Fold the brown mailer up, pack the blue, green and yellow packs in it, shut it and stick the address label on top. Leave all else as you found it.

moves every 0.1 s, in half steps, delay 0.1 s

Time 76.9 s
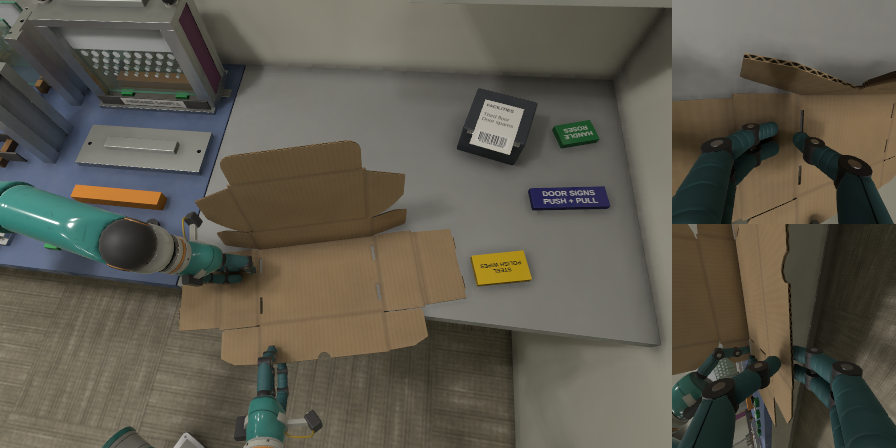C564 R455677271492549587504587452015t500484645i512516646m488516646e485643150 L438677309539591511592460504015t500518646i512485646m488487645e343624321

R501482515482500498500i500503500m500503500 Lm500484506
R501480515480498497500 Li500492503m500483506
R502476518477498498500i500498500 Li500492503m500482506
R501472520473500499500i500496500m500497500 Li500491503
R500470523469500497500m500495500 Lm500481507
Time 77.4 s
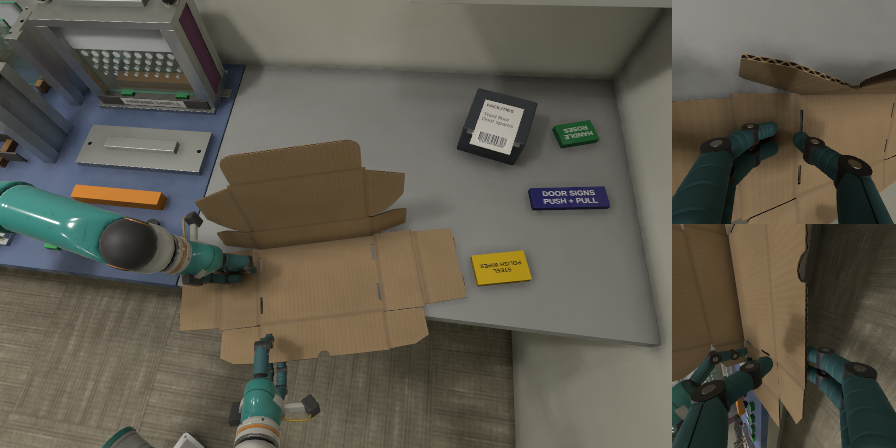C564 R455673274493565576506576436028t500479645i512524647m488525647e490635163 L438677309539591511592460504016t500518646i512485646m488487645e343623321

R499470527467500497500i500493499m500493499 Li500491503m500480507
R497470531467500499500i500492499m500491499 Li500491503m500479507
R498472535465500498500i500491498m500490498
R497476539465500498500m500490498 Li500491503m500478506
R496478541469500497500i500492498m500490498 Lm500477506
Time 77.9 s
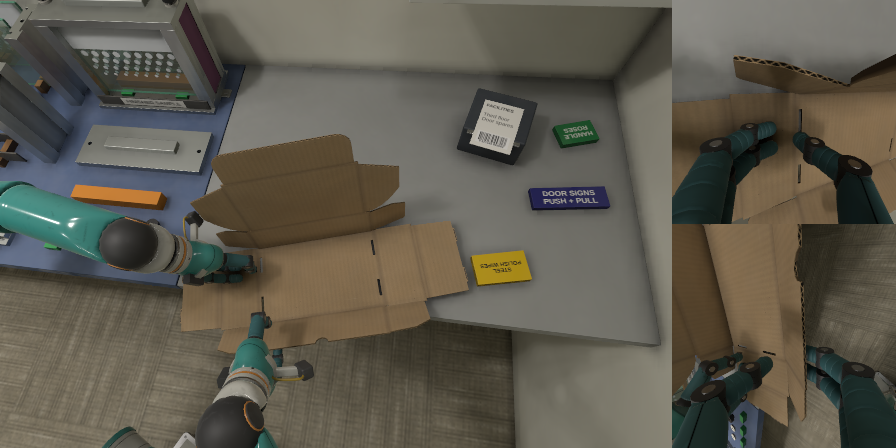C564 R455666280495586552508552415026t500479645i512522648m488523648e490629186 L439677309539591511592460504016t500518646i512484647m488486646e343623321

R496482541474498497500i500492498m500491498
R497488544479500499500 Lm500476506
R497492544485500499500i500494498
R498494542490500498500m500493498 Lm500475506
R498500542494500500500i500495498 Lm500474506
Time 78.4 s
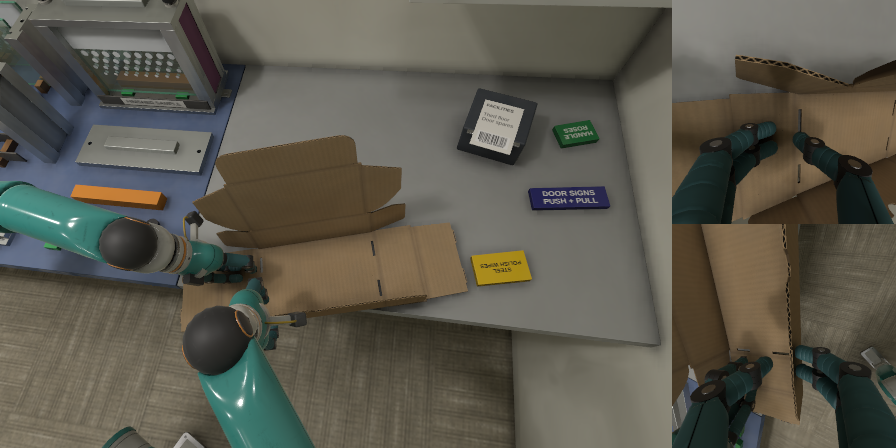C564 R454662290497595531509532406023t500479645i512519647m488519647e485625205 L439677309539591511592460504017t500518646i512483647m488486646e343623321

R497506539m500494497 Li500491502
R498510535 L496530499m500473505
R499514532i500497499
R501516528i500498499m500497499 Li500491502m500472505
R501520522 Lm500472506
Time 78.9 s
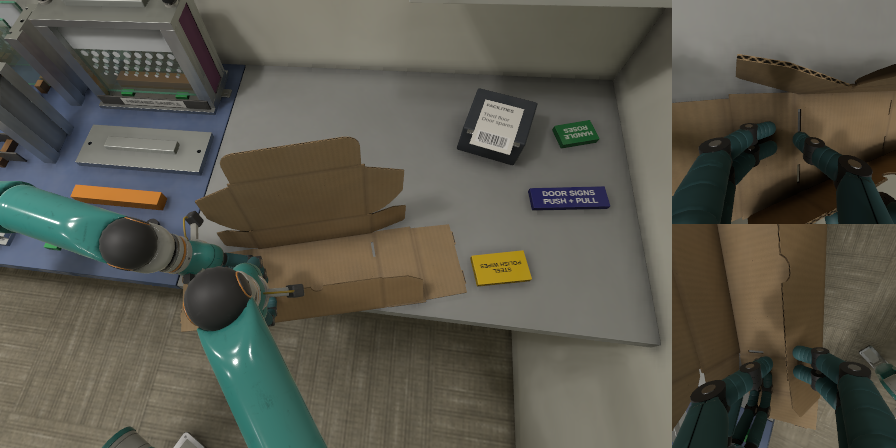C564 R453664297497595530510530405021t500479645i512517646m488517645e482625212 L439677309540591511591460504017t500518646i512483647m488485646e343623321

R501522515i500499500m500498500 Lm500471506
R501526509m500499500
R502528507i500501500
R501530509i500502501m500501501 Lm500470506
Ri500503502m500503502
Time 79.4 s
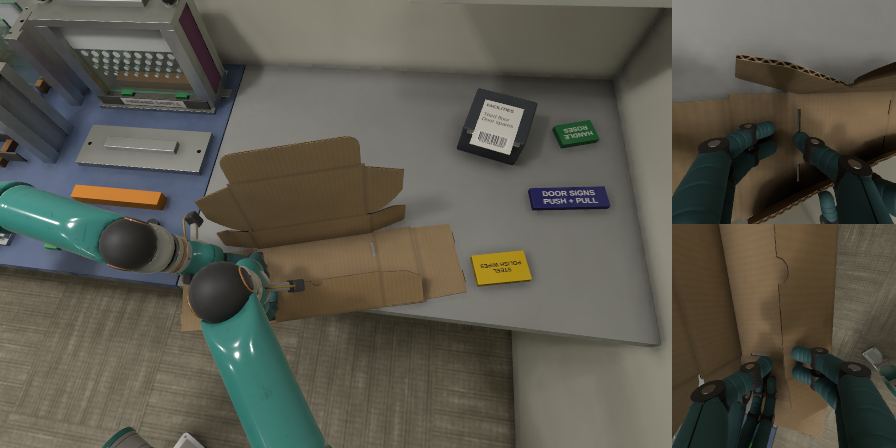C564 R453667299497595530509531405019t500479645i512516644m488515644e481627213 L439677309540591512591459504018t500518646i512482647m488485646e343623321

Ri500504503m500504503 Lm500469506
Ri500505503m500505504 Li500493502
Rm500506504
Ri500506503m500507504 Lm500468505
Ri500506503m500508504
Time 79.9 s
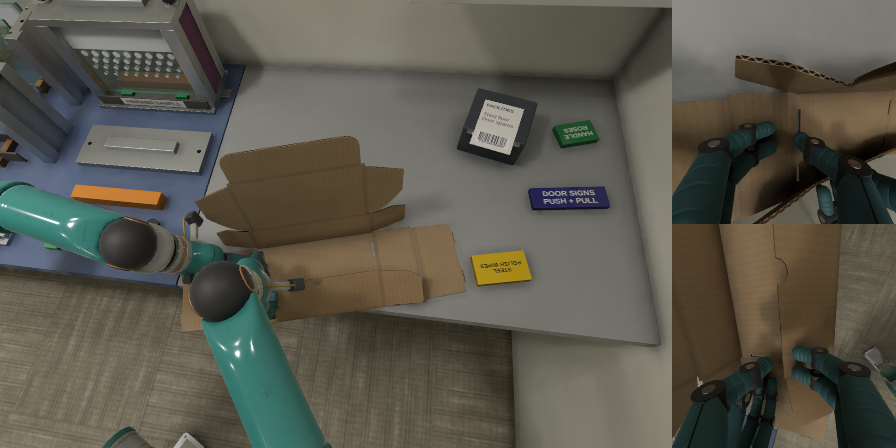C564 R453667299497595531510531405020t500479645i512517646m488515645e481627213 L439677309540591511591459504018t500518646i512482647m488485646e343623321

Ri500506503m500509504 L494530498m500467505
Ri500506502m500510503 Li500494502
Ri500506502
Rm500510503
Ri500507502 Lm500466505
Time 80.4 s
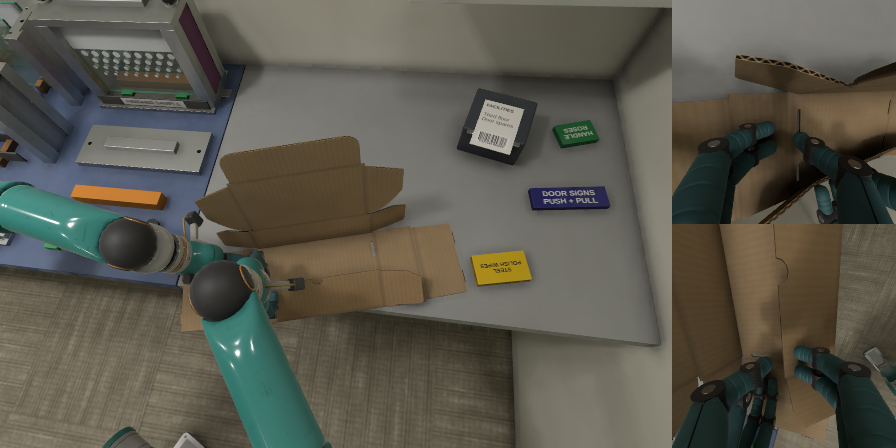C564 R453667299497595531509531405024t500479645i512518646m488523648e481627213 L439677309540591512591459504018t500518646i512482647m488485646e343623322

Li500495502
Ri500508503m500501501
Ri500508503m500499500
Ri500508503 Lm500465505
R503518503t500492501i500515502m500506499 Lt500494500i500503501m500492504
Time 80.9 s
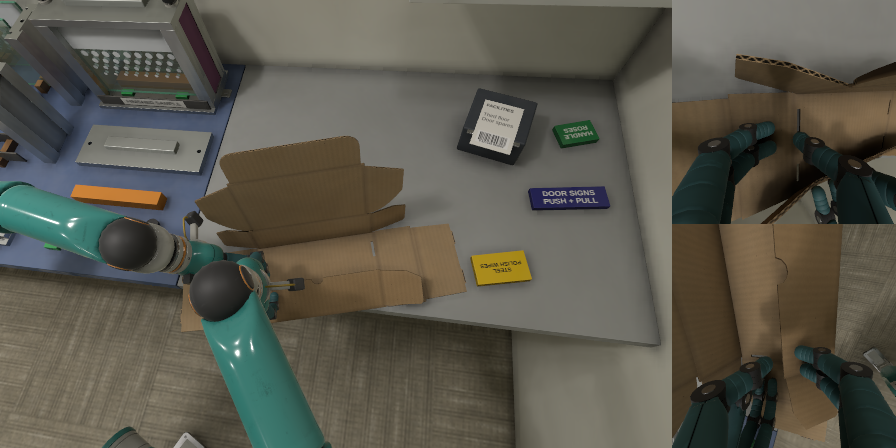C564 R453667299497595531510531405026t500479645i512520646m488525648e481627213 L439677309540591512591459504018t500518646i512482647m488485646e343623321

R503510503t500484501i500526501m500516499 Li500505500m500501502
R501502503500498500500t500477501i500535499m500527498 Lt500494499i500505500m500503501
R504490501500496500500t500474500i500533496m500536496 Lt500494500i500504501m500502502
R505484498497498501500t500479499i500516498m500533494 Lt500494499i500502501m500500502
R505482491496500501500i500503500m500523495 Lt500495500i500501502m500499503
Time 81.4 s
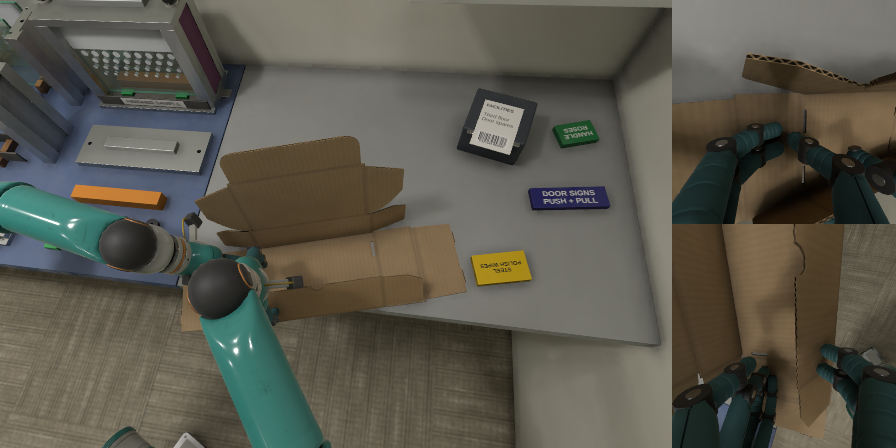C564 R453665299496596529511529405093t500449646i512559645m488561644e481625214 L438678309539591511592461504000t500509646i512494645m488496644e343624321

R503484486494500500500i500496501m500504499 Lt500496500i500501502m500499503
R506490483492500499500t500498500i500495501m500490503 Li500501502m500499503
R511494483490500498500i500495501m500486504 Lt500497499i500498501m500496502
R515500482488500498500i500497501 Lt500495498i500499501m500497502
R521504484487500500500i500499500 Lt500494498
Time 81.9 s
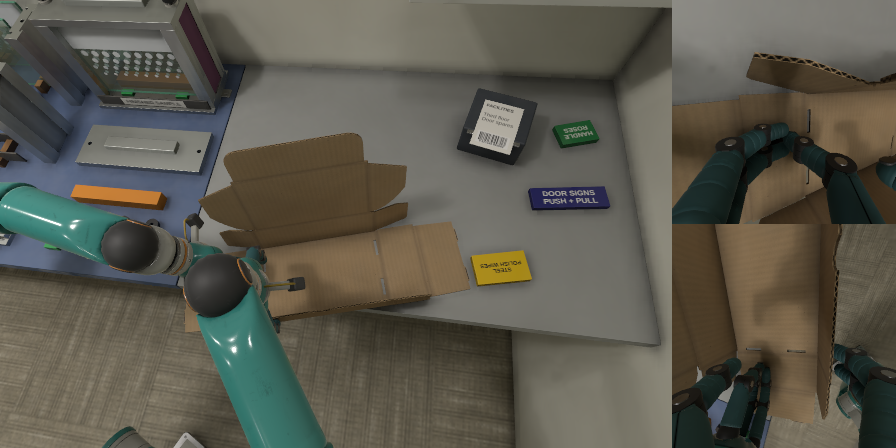C564 R454661295498597522512523403096t500444645i512555647m488559645e481622214 L438679309539591511592460504000t500507646i512497645m488499644e343624321

R530508487487498500500m500497501 Li500499501
R539510493487500500500i500501500
R546512497487500500500
R549514501486500497500 Lm500498502
R550514503486500497500
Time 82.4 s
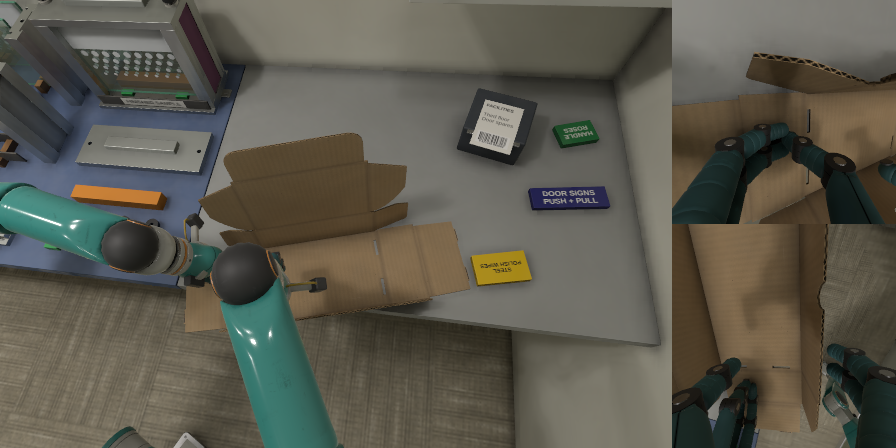C564 R464664292498599510512511401094t500444646i512555647m488555647e481621215 L438678309539591511592460504000t500506646i512497645m488499644e343624321

R551514506488500498500
R556514510490500498500
R557512514490500498500
R556514516490500498500
R552514515491500497500
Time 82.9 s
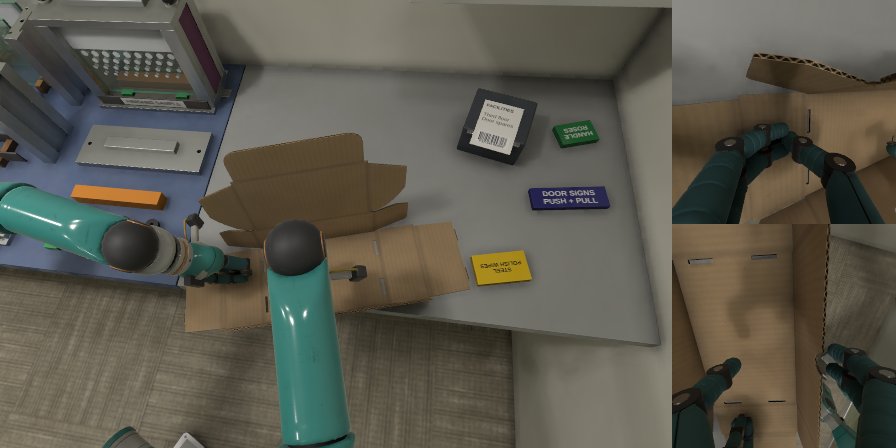C564 R479667294499600499512499401094t500444646i512555647m488555647e476619222 L438679309539591511592460504000t500506646i512497645m488499644e343624321

R540512512492500497500
R526510511492500497500 Lt500496498m500497502
R511510510494500498500
R502510507494500498500
R500510506
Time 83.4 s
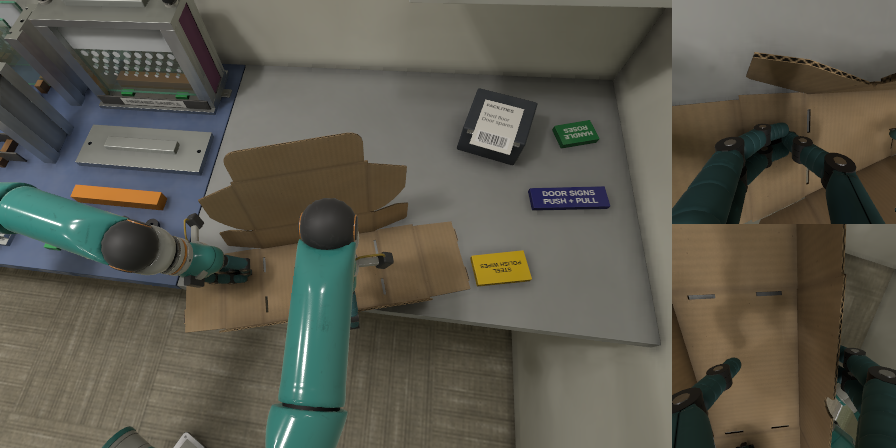C564 R486670297501600491512491401094t500444646i512555647m488555647e470617229 L438679309539591511592460504000t500506646i512497645m488499644e343624321

R499510508496500499500
R500514511
R500518513
R501520509
R502520507
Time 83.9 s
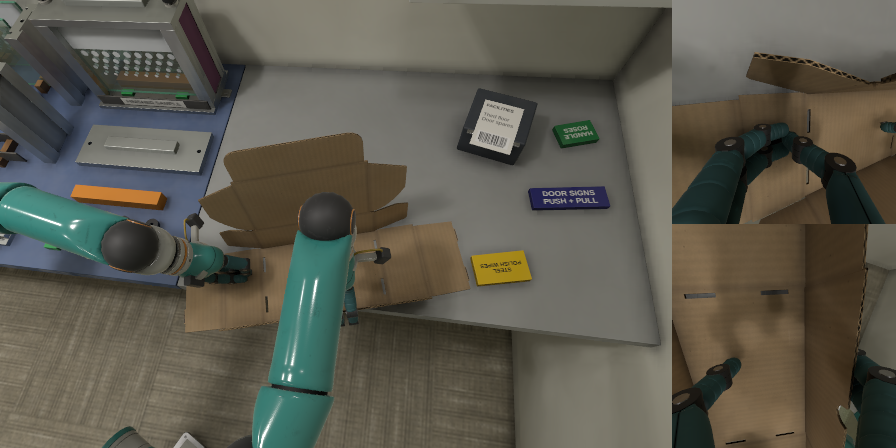C564 R486673299501599490512489401094t500444646i512555647m488555647e466618233 L438679309539591511592460504000t500506646i512497645m488499644e343624321

R502522505
R501522504 Lm500496502
R501524503 Lt500497498
R500526500t500497500 L498508499
R501526498t500495500i500499500 L492498499499498502500
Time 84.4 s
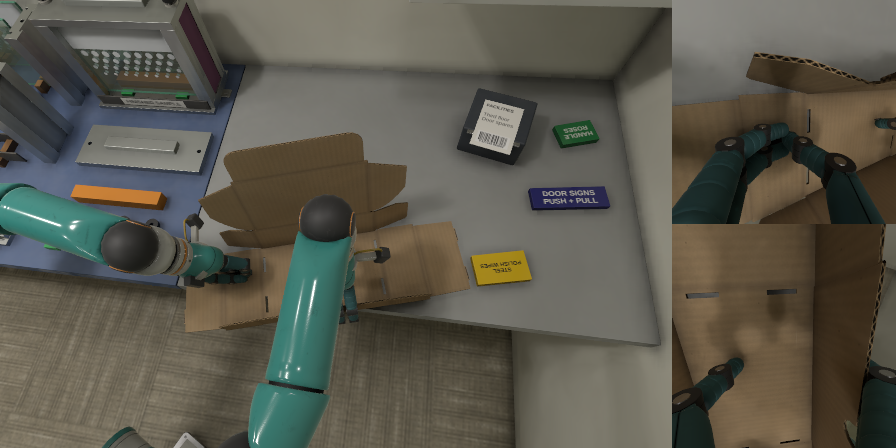C564 R486675300502600492512492401091t500448645i512556647m488555647e465619233 L438679309539591512592460504000t500507646i512497645m488499644e343624321

L485484501499496502500
Rt500493501 L478468503499494502500
Rt500492501 L466462507498492506500t500497499e475470510
Rt500491500 L445474510491490514500t500497499i500501500e471468511
L431486520488490517500m500501500
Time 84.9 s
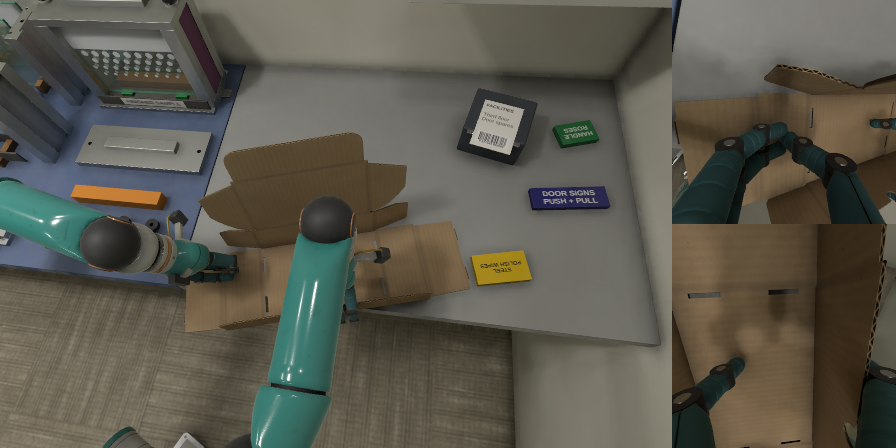C564 R486675301501600493513493401090t500448646i512555647m488555647e466619233 L428671309533594511593465511000t500505645i512495646m488495646e337618324

Rt500490500 L434494536484490515500t500497499
Rt500489500 L447498558481492510500
Rt500488499 L467498580478494503500
L484498590477496492500t500497499
Rt500490499 L502500584481498481500
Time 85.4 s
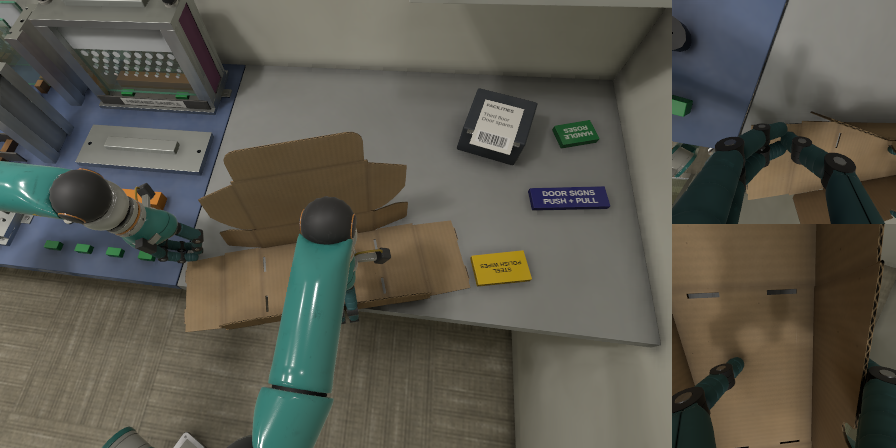C564 R486675301501600493512493401094t500444646i512555647m488555647e466619233 L416669323528596498594474522000t500505645i512495646m488496646e324618326

L515504571485498471500
L532510554490498458500
L540512542494498453500
L534508529496498463500
Rt500494499 L524506517499500474500
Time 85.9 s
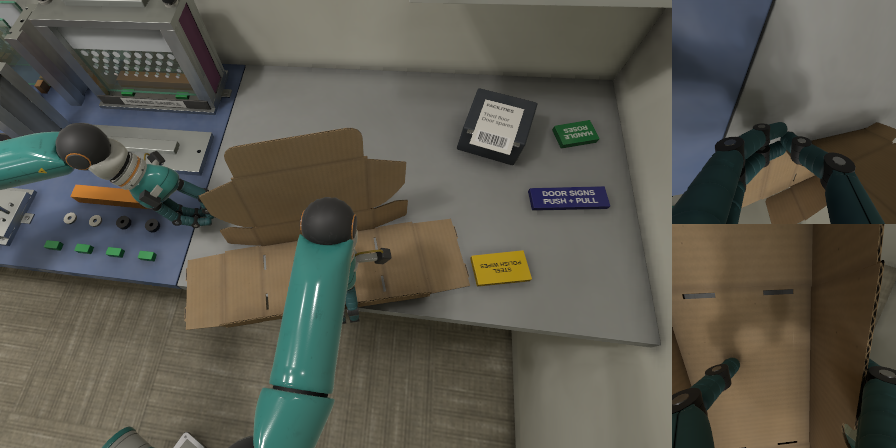C564 R486675301501600493512493401095t500442645i512555647m488555647e467619232 L423670339560580489579445527000t500505645i512495646m488496646e317627325

L512506509498500487500
L505504504
hold
Rt500495500
hold
hold
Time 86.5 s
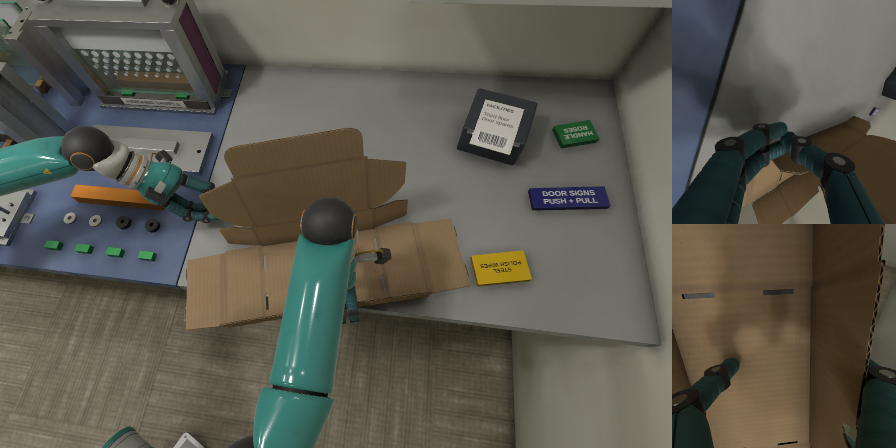C564 R486675301501600493512493401095t500442645i512555647m488555647e467619233 L425671339564576488575440528000t500505645i512495646m488496646e316629325

Rt500496501 L502506505
hold
hold
Rt500496500
Rt500496500
hold
Rt500497500
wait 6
Rt500498500
hold
hold
hold
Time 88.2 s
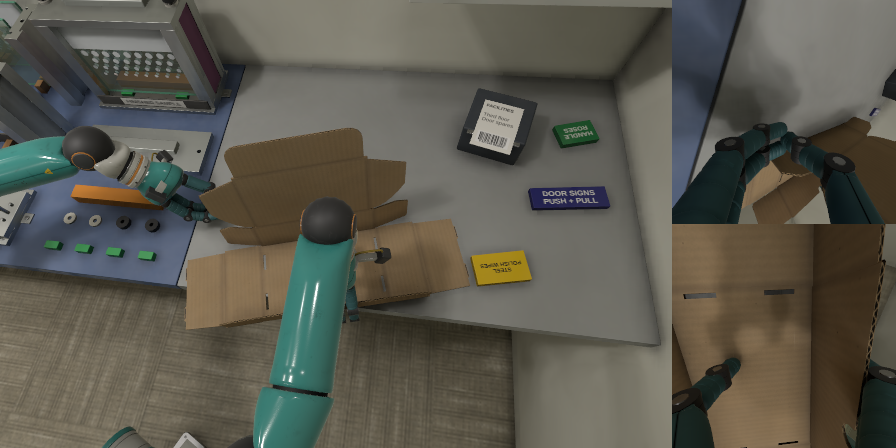C564 R486675301501600494512494401094t500444646i512555647m488555647e466619233 L425671340564576488575440528000t500505645i512495646m488496646e316629325

hold
hold
hold
hold
hold
Rt500499501
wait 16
Rt500499501
hold
hold
hold
Rt500499500
hold
hold
hold
Rt500500501
R499524496t500504501i500497500m500497500
R499526497t500507501i500495501m500495501 L504504501
R499526497 L516508491496500499500
R499528496t500506500i500496500m500496500 L528512476491498497500
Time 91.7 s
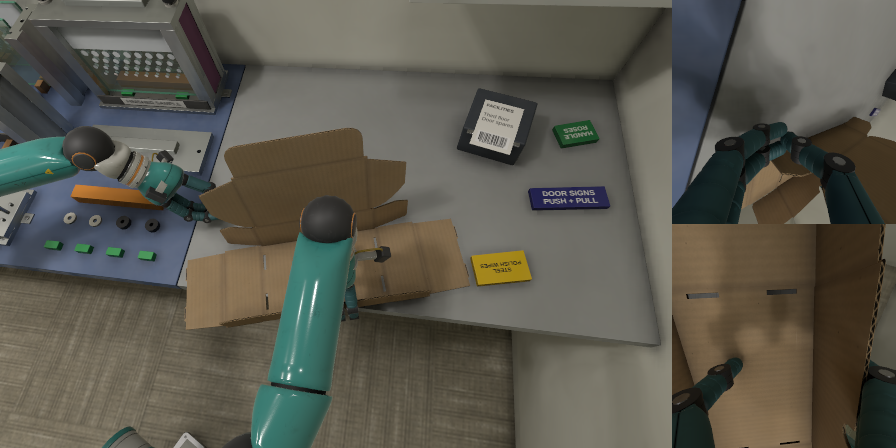C564 R486675302501600494512494401087t500447645i512551647m488551647e466619234 L427672338565575487575440529000t500505645i512495646m488496646e317629324

R499528496i500497500m500497500 L537516456488492493500
Rt500505501i500497500m500497500 L540518442492488493500
Rt500506501i500497500m500496500 L525514437508486496500
Ri500496500 L511506434526486499500
Rt500506501i500496500m500496500 L508498437545494499500
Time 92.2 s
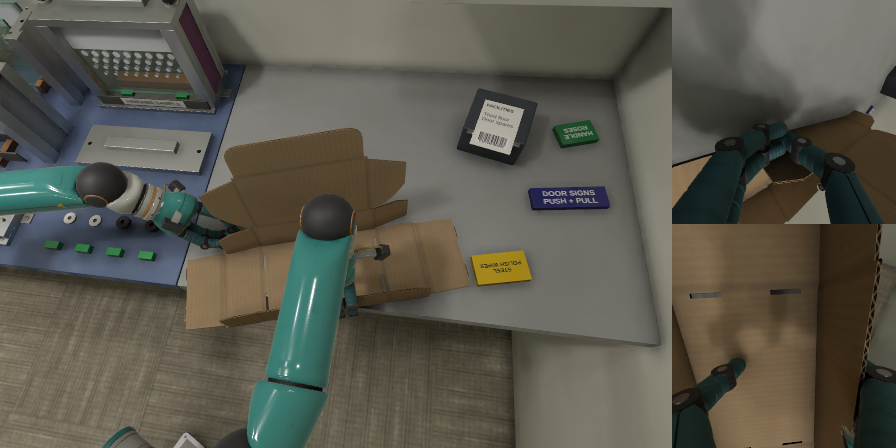C564 R486675302501600494512494401083t500449645i512549647m488549647e465619234 L433674322569573501569434530000t500505645i512495646m488496646e319631324

Ri500496500m500496500 L511496445554502503500
Rt500505501i500497500m500497500 L523496455552500508500
Rt500504501i500498500m500498500 L534496464545492510500
Rt500503501i500499500 L546496474540484514500t500496498
Rt500502501m500499500 L551496482534478519500t500495498i500503499m500503499
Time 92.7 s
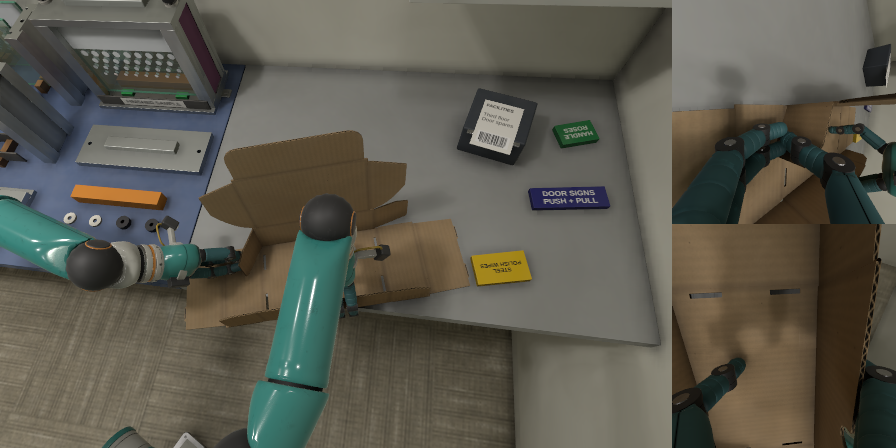C564 R486675302501600494512494401083t500449645i512549647m488549647e465619234 L440673312562571533574433506000t500504645i512495646m488496646e335632322

L556498493527474525500t500495497i500503498
Ri500499500 L556502503521472529500t500494497i500504498m500504498
L551504512514470533500t500494497i500504498m500505498
Rt500501501 L544504518506470532500t500492496i500506497m500506497
L541504521502468530500t500491495m500507497
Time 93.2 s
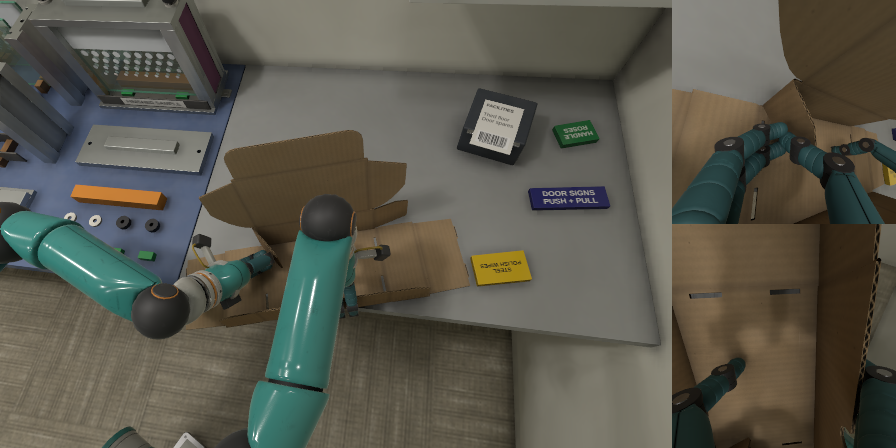C564 R486675302501600494512494401083t500449645i512549647m488549647e465619234 L453673314526577559587455520000t500503644i512496645m488496646e366627309

Ri500499500m500499500 L542506526501468528500t500497499i500502500m500502500
Ri500499500 L546504527502474518500t500498499i500501500m500501500
Ri500500499 L547504530503482510500t500499500i500501500
Ri500500499 L532504524502490505500
Ri500500501
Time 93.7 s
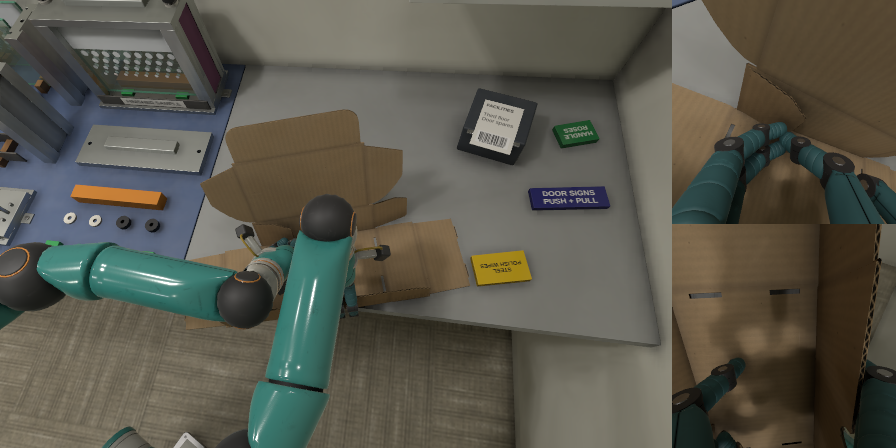C564 R486675302501600494512494401084t500449645i512550646m488549647e465619234 L462673320505578562587467535000t500504645i512495646m488496646e385623290

Ri500500501 L504502506502498501500m500501500
hold
Rm500499500 Li500501500
Lt500499499
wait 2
Lt500498499i500502499
L501504504
L495504502498502499500
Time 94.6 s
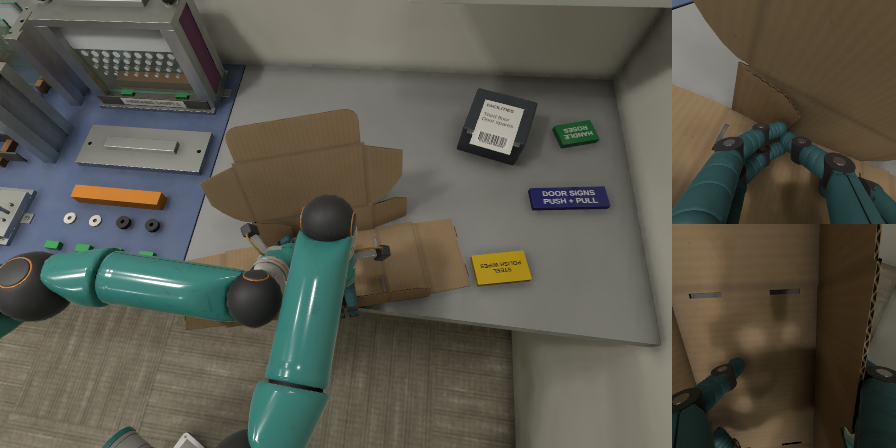C564 R486675302501600494512494401084t500449645i512550647m488549647e465619234 L463673320504577563587466535000t500505645i512495646m488496646e386623289

L487504495499506497500
L474502484498512493500
L459500477495520490500
L455502477497524484500
L463502480500528477500
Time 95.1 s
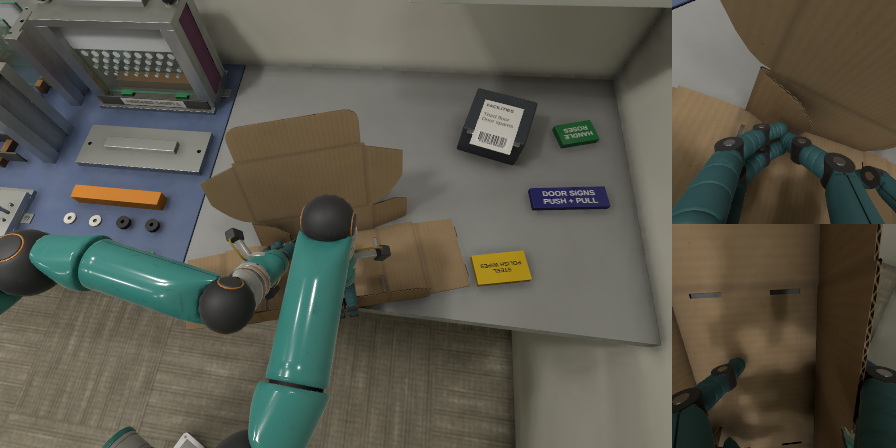C564 R486675302501600494512494401084t500449645i512550647m488549647e465619234 L456673316517578561588461526000t500505645i512495646m488496646e373626304

L459500479499526478500
L446500478499518485500
L457502484498510493500
L481502495
hold
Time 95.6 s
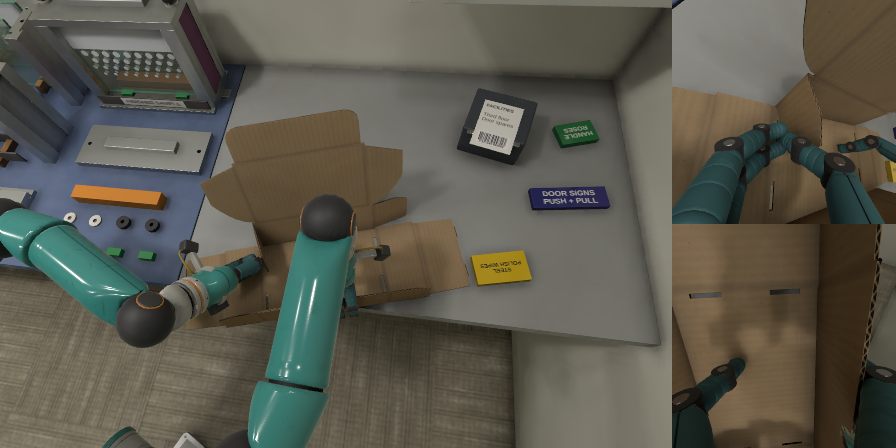C564 R486675302501600494512494401084t500449645i512550647m488549647e465619234 L444672310538573556585448511000t500505645i512495646m488496646e357628315

hold
L504504501500500500500
hold
hold
L475502499496502499500
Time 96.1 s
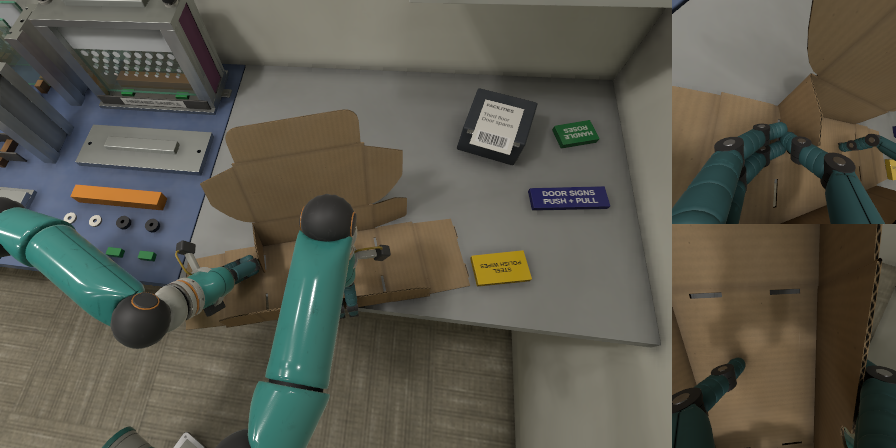C564 R486675302501600494512494401084t500449645i512550647m488549647e465619234 L444672310538573556585448511000t500505645i512495646m488496646e357628315

L449502499491508495500
L455504512484516490500
L476506525478524486500
L486504533473526482500e398498529
L487504536471528479500e398496523
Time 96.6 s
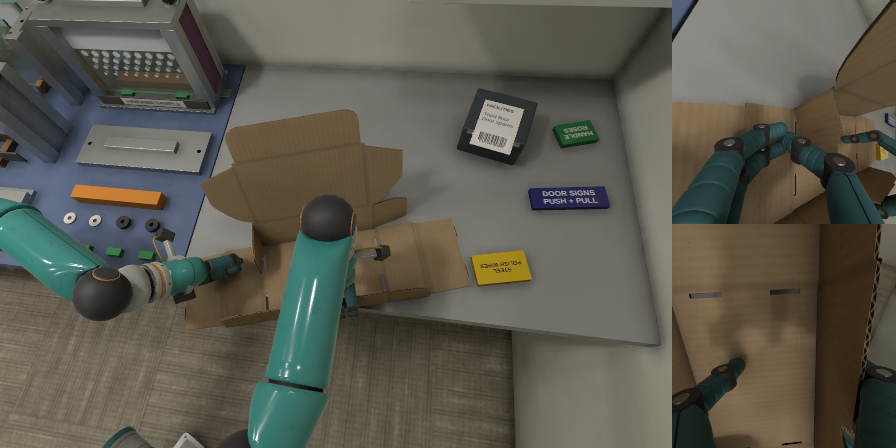C564 R486675302501600494512494401084t500449645i512550647m488549647e465619234 L435673313554576536579440507000t500505645i512495646m488496646e335629323

L490506535471530479500
L492508535471530481500
L497504539469528480500
L501502543466524481500
L508500548463522485500e485524495
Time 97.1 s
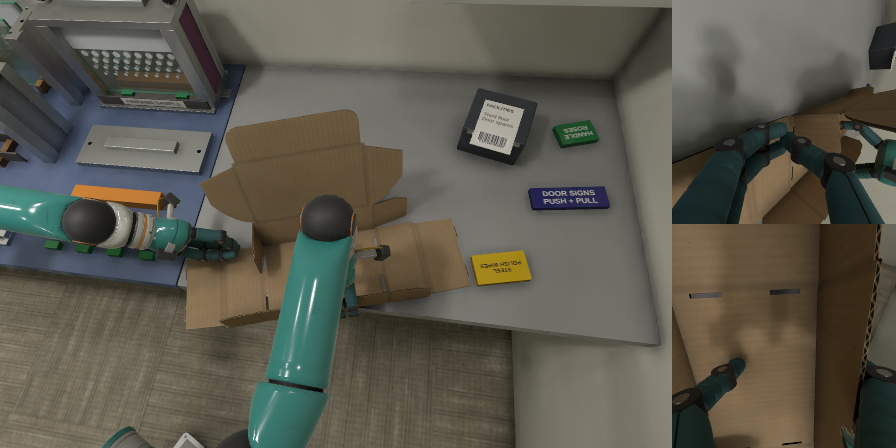C564 R486675302501600494512494401084t500449645i512550647m488549647e465619234 L433673324574567495568427508000t500505645i512495646m488496646e316628325

L512502549462522486500e508548490
L515504546460522486500
L520500544464520487500
L538496535474516490500
L557494525483510494500
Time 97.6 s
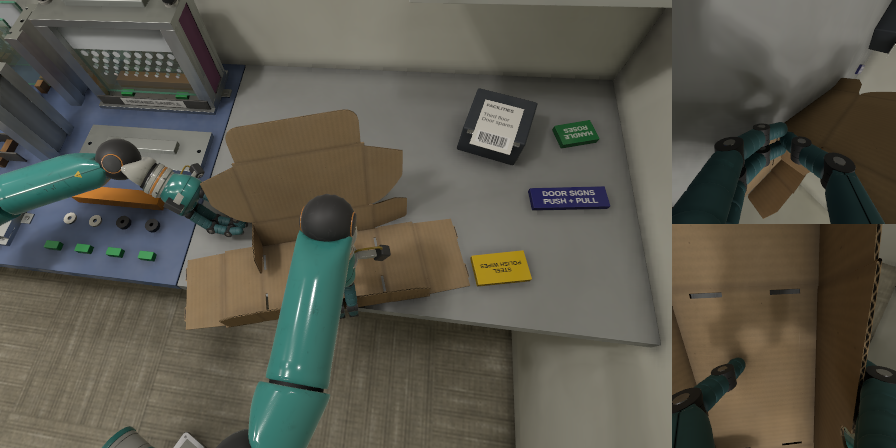C564 R486675302501600494512494401084t500449645i512550647m488550647e465619234 L440672334577552463562424520000t500505645i512495646m488496646e327640321

L564488510496504499500
L559480500510500502500
L542478490525500503500
L522482480535500504500
L510488478532498505500
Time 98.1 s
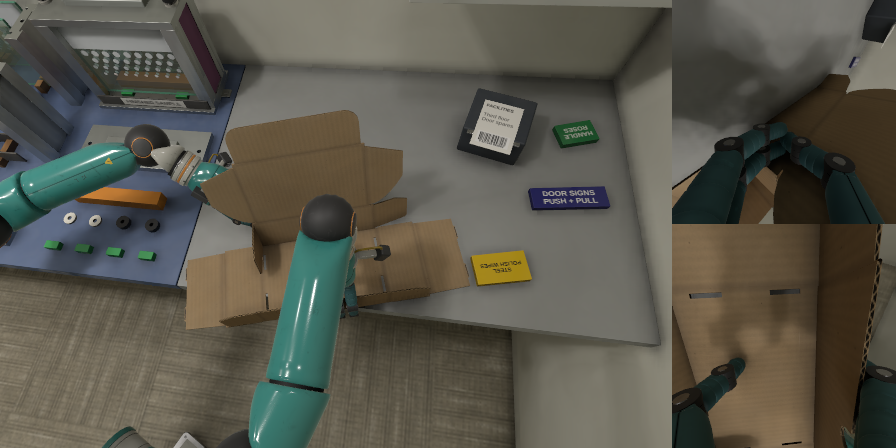C564 R486675302501600494512494401084t500449645i512550647m488550647e465619234 L451667332576558470563423508000t500505645i512495646m488496646e338634321

L505492481524498504500
L501502496506500500500
L496512511490500498500
L479524516481500500500
L462526512479500499500
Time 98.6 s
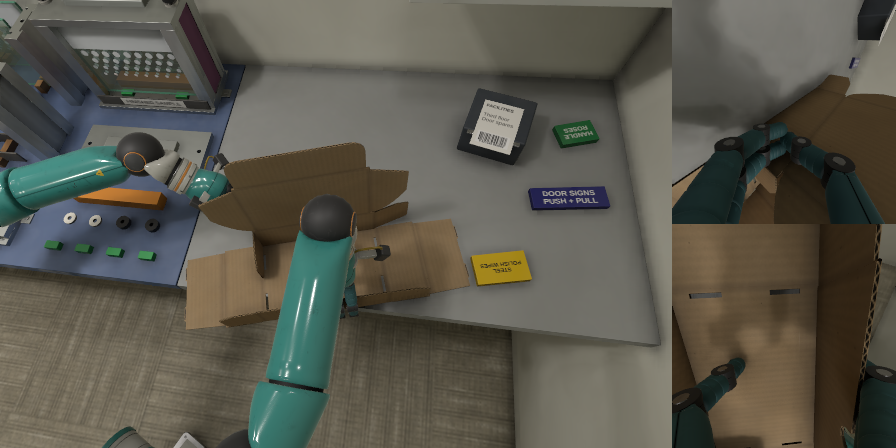C564 R486675302501600494512494401084t500449645i512550647m488549647e465619234 L449668331575560472563423506000t500505645i512495646m488496646e336634322

L441524504
L431518490497498501500
L444508473511488506500
L462500459521480512500
L475494446527478514500
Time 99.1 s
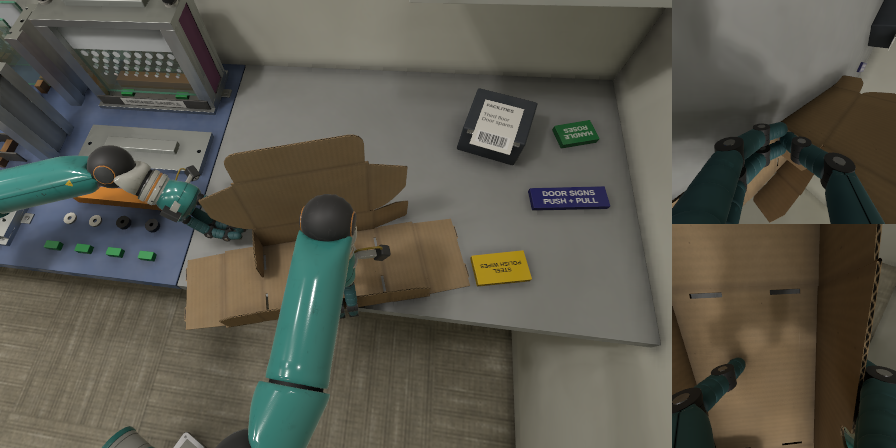C564 R486675302501600494512494401084t500449645i512550647m488549647e465619234 L434671326575563481566425509000t500505645i512495646m488496646e317632324

L484490439529478515500
L495482430532480518500
L506472425535482521500
L515466423538484524500
L517464423538486524500
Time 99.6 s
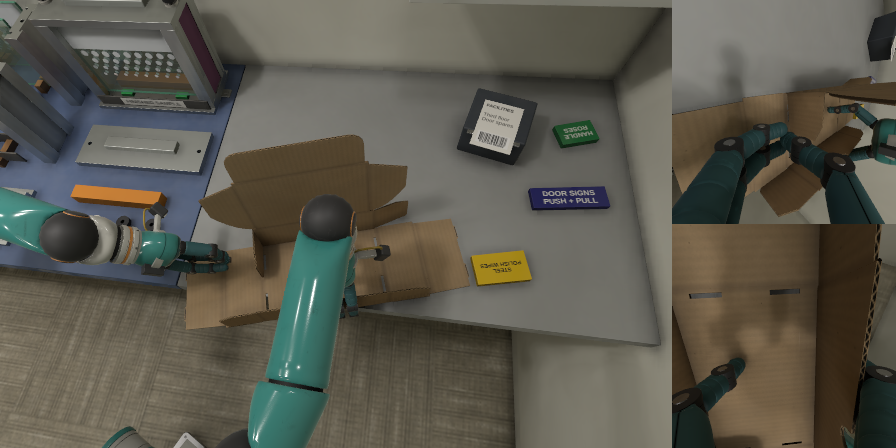C564 R486675302501600494512494401084t500449645i512550647m488549647e465619234 L432665307563576516577436499000t500505645i512495646m488496646e326621325

L514470437530488522500
L511480453522490516500
L507492475511496510500
L505498493
hold
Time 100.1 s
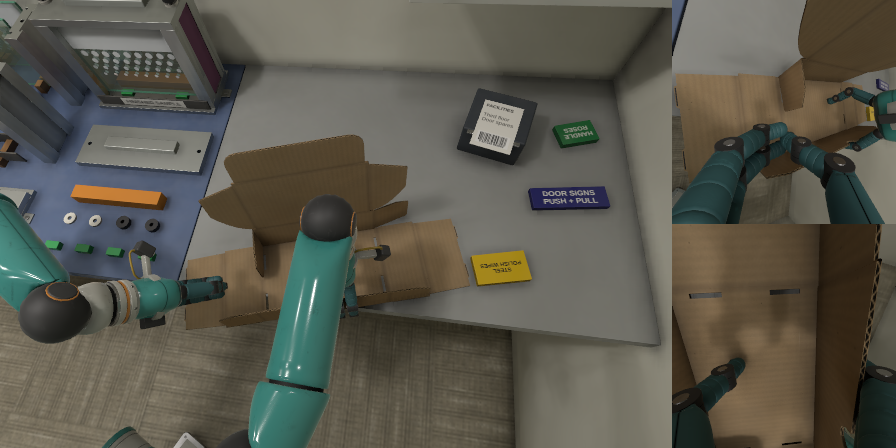C564 R486675302501600494512494401084t500449645i512550647m488549647e465619234 L434660297552579533585447493000t500505645i512495646m488496646e344616322

hold
hold
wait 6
L504496484503498503500
L505490463506498506500
L508486441507496509500
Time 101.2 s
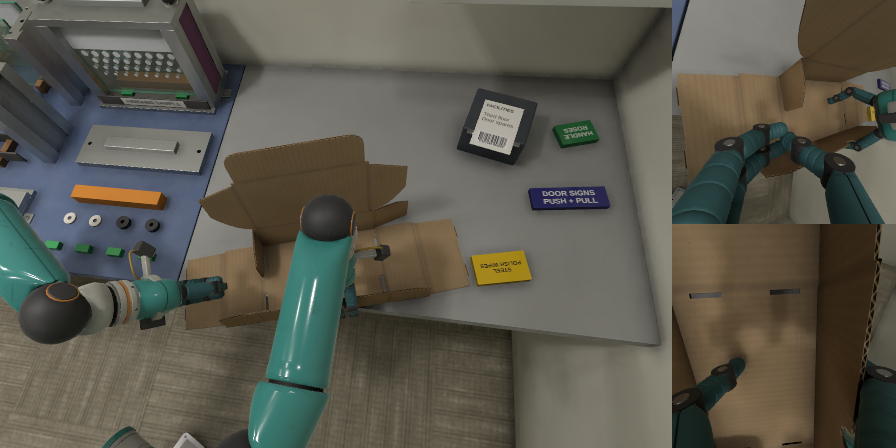C564 R486675302501600494512494401084t500449645i512550647m488549647e465619234 L434659294551579535585448493000t500505645i512495646m488496646e348615320

L511490429510496512500
L512508426510496514500
L515528429509494512500
L521548448505496510500
L526558469498498506500
